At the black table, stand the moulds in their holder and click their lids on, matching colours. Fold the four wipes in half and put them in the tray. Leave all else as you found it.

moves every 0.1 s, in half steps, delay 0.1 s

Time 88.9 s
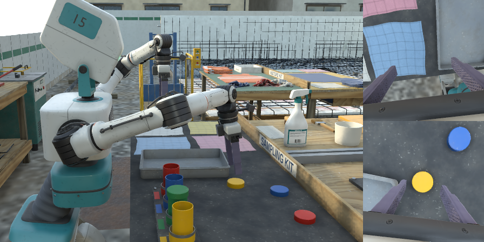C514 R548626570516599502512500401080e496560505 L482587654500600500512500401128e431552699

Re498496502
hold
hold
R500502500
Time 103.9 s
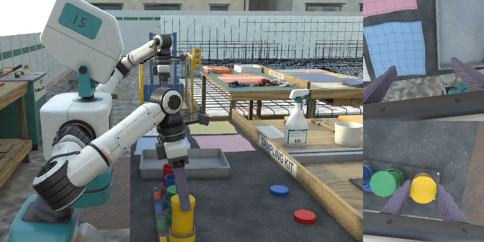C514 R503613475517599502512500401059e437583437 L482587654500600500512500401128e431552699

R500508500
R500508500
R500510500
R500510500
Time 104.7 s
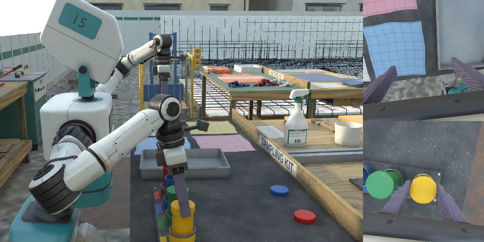C514 R503616475518598503512500401059e435585436 L482587654500600500512500401128e431552699

hold
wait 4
R500500500500500500515
hold
R500500500500502500500
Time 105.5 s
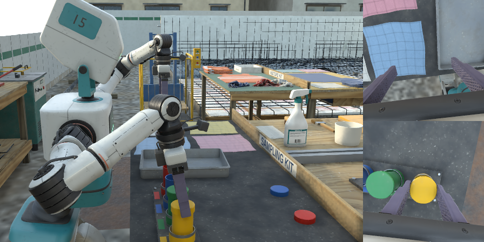C514 R503616475517598503513500401059e435585436 L482587654500600500512500401128e431552699

hold
hold
hold
R502486500
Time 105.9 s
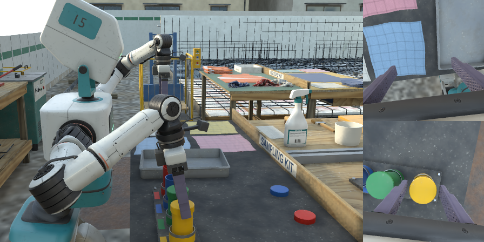C514 R503616475517598502512500401074e435585436 L482587654500600500512500401128e431552699

R502470500
R504462501500498500500
R507464503
R514472507
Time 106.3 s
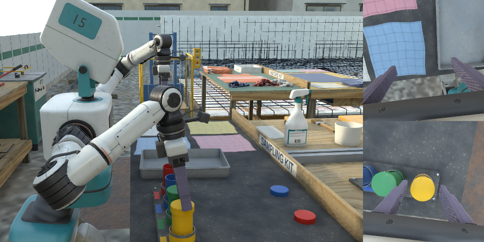C514 R504610475517598503513500401074e438583437 L482587654500600500512500401128e431552699

R519484515500500498503
R532490526
R544492538499500496500
R555494550
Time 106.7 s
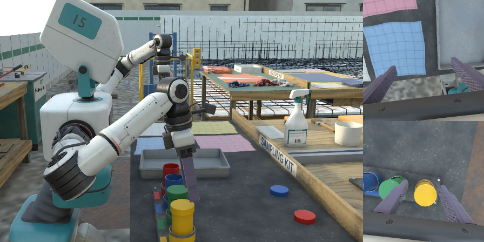C514 R509606479518598503513500401074e443578438 L482587654500600500512500401128e431552699

R558494558499500496505
R561496561501500496500
R561496561e551460533
R556498558501500496500
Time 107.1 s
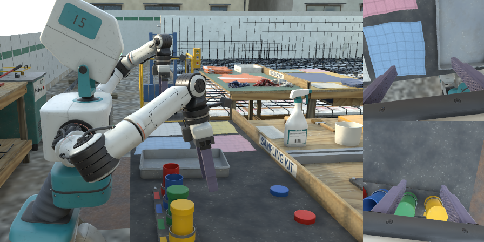C514 R522605492520598503513500401079e455571444 L482587654500600500512500401128e431552699

R554498555501500494500
R549502551
R549502551501500496500
R549504553501500494500
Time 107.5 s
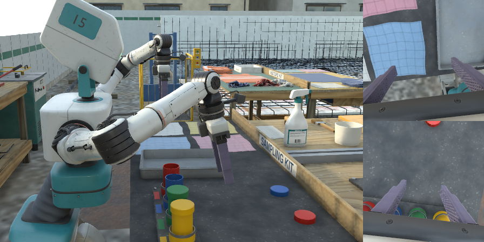C514 R535605505523597503513500401079e467563454 L482587654500600500512500401128e431552699

R547506554
R547506554501500496500
R547506554501500494500
R547510552
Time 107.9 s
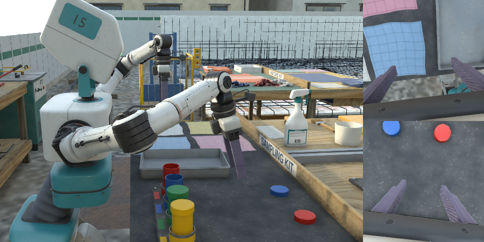C514 R545607517526596503512500401079e477561463 L482587654500600500512500401128e431552699

R547510554501500496500
R547512552501500496500e531492545
R547512552501500494500
R545514550
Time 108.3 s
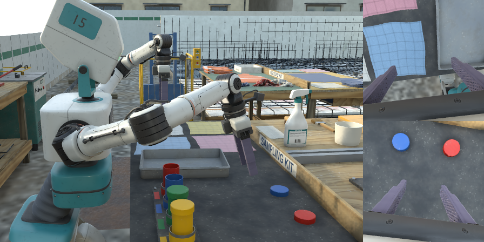C514 R555609529529596503512500401079e484559473 L482587654500600500512500401128e431552699

R545516550501500496500
R546514548501500494500
R546516546
R545520544501500496500
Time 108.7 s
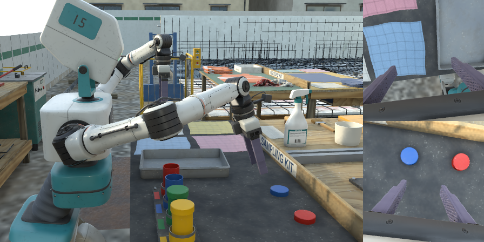C514 R564612538531595503512500401079e489560482 L482587654500600500512500401128e431552699

R543524542
R542530539
R540534537
R535534532499500496500
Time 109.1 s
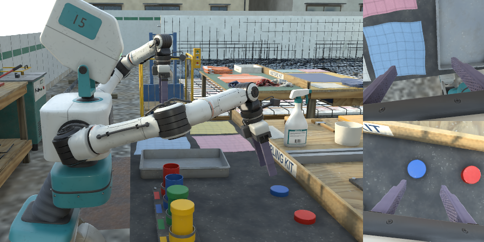C514 R574619548532595504512500401079e496564497 L482587654500600500512500401128e431552699

R532532526
R527528521
R520522517
R514516511
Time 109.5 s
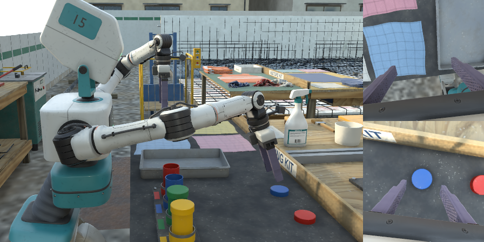C514 R580625553533594503512499401079e498568504 L482587654500600500512500401128e431552699

R510510508502500498500
R505506505
hold
hold
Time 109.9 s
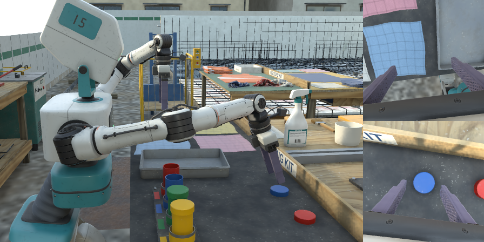C514 R581627554534594504512500401079e499569505 L482587654500600500512500401128e431552699

R500500500
R502504500
R506508499
R506510501
R506510501
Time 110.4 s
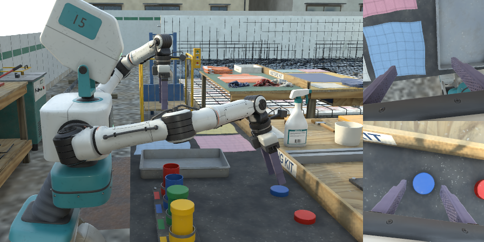C514 R582628554534594504512500401079e499570506 L482587654500600500512500401128e431552699

R506510499
R506510499
R504510501500500500497
R504510501
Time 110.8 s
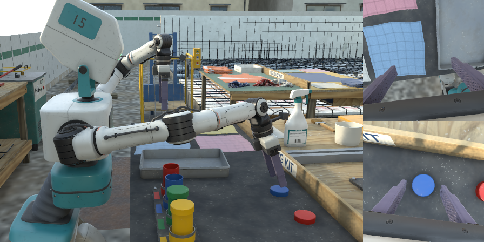C514 R583630554534594504512500401079e499571507 L482587654500600500512500401128e431552699

R504510499
R504512499
R504512499
R504510501
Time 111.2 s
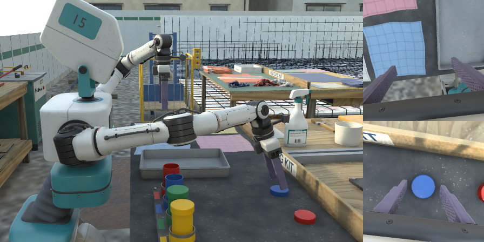C514 R584633554534594504512500401076e500573508 L482587654500600500512500401128e431552699

R504510501
R502512502
R502512500
R502510500
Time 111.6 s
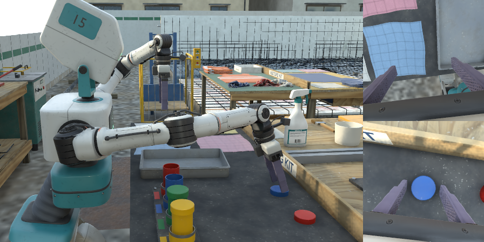C514 R585635554534594504512500401076e500574508 L482587654500600500512500401128e431552699

R504510499
R502512500500500500497
R502512500
R502512500
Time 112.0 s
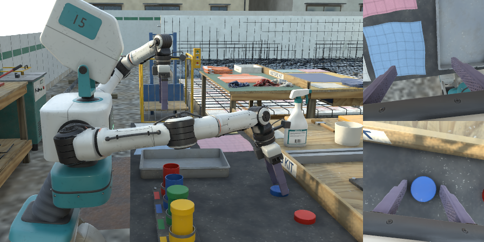C514 R585637554534594504512500401076e500575509 L482587654500600500512500401128e431552699

R502510502
hold
R500500500
hold
hold
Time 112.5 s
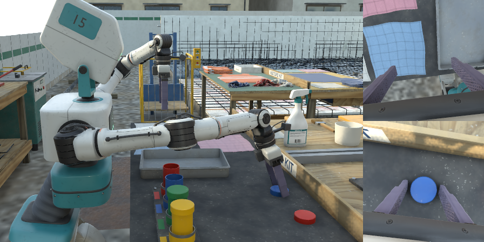C514 R585639554534594504512500401073e500576509 L482587654500600500512500401128e431552699

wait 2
R500500500500500500492
hold
R500500500500500500492
R500500500500500500492
hold
R500500500500500500492
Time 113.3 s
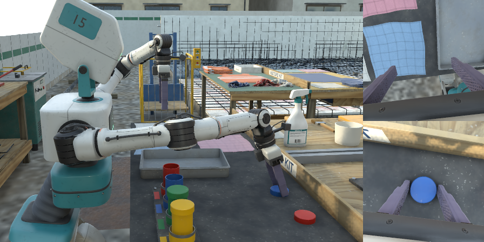C514 R585639554534594504512500401065e500576509 L482587654500600500512500401128e431552699

hold
R500500500500500500492
hold
R500500500500500500492
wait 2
R493490497
R487478494
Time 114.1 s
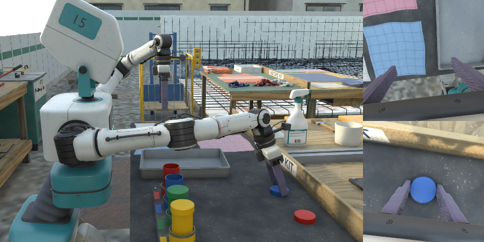C514 R585639554534594504512500401060e500575508 L482587654500600500512500401128e431552699

R482468491
R478464490500500502500
R471458487
R465456487
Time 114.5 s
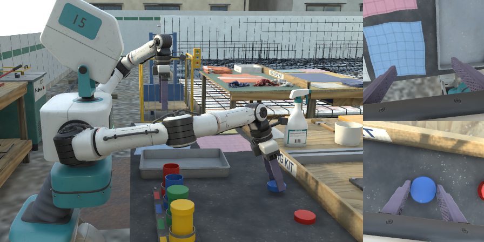C514 R581632552534594504512500401060e499571502 L482587654500600500512500401128e431552699

R460460483
R456464482e481466457
R453466481e479470455
R451468479
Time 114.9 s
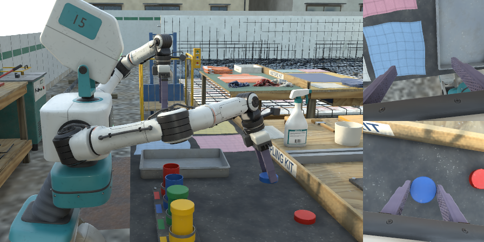C514 R572623548534594504512500401060e495564492 L482587654500600500512500401128e431552699

R449470479
R445470478
R443470479
R442474477
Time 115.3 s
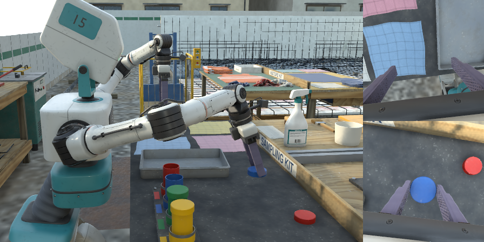C514 R560616544534594504512500401060e489560482 L482587654500600500512500401128e431552699

R442476475
R440476475
R440478475
R438480476
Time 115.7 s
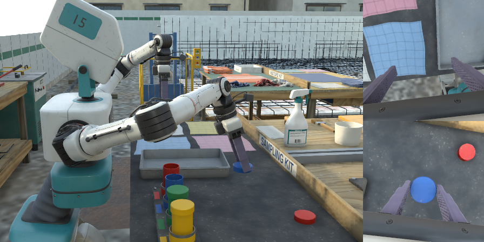C514 R549611539534594504512500401060e485559474 L482587654500600500512500401128e431552699

R438484477e468490463
R438486477
R438490477
R438492477
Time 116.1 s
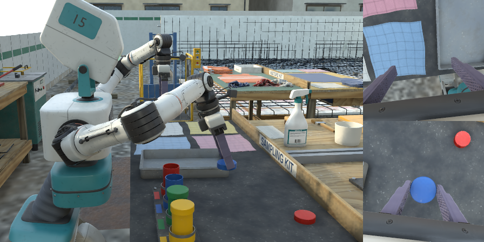C514 R534607533534594504512500401060e476558464 L482587654500600500512500401128e431552699

R439494479
R439498479
R439500481
R439500481
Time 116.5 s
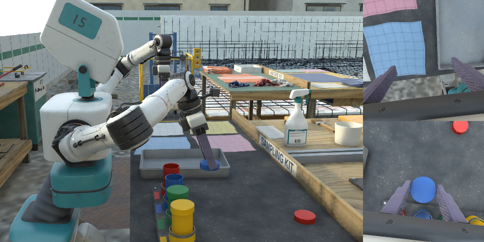C514 R522606529534594504512500401060e471559458 L482587654500600500512500401128e431552699

R437502482e466504474
R439502481e466506474
R444502485e471506477
R450502485
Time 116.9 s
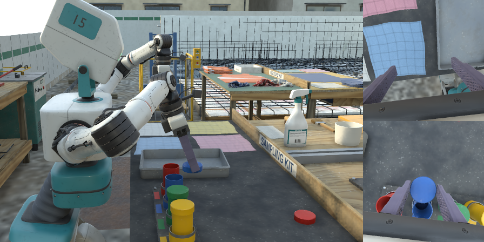C514 R507607525534594504512500401060e462561451 L482587654500600500512500401128e431552699

R459502488
R468504492
R476502494
R483502495
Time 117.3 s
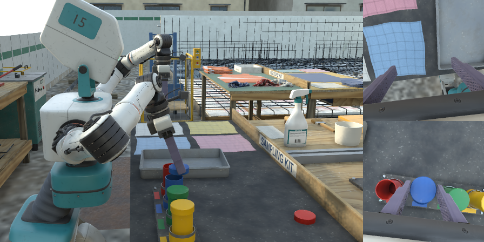C514 R499607522534594504512500401060e459562448 L482587654500600500512500401128e431552699

hold
hold
hold
hold
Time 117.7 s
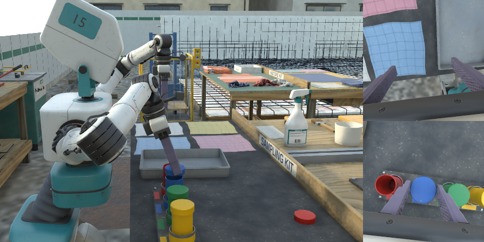C514 R498607522534594504512500401060e458563448 L482587654500600500512500401128e431552699

R500504500
R500506500
R500506500
R500504502
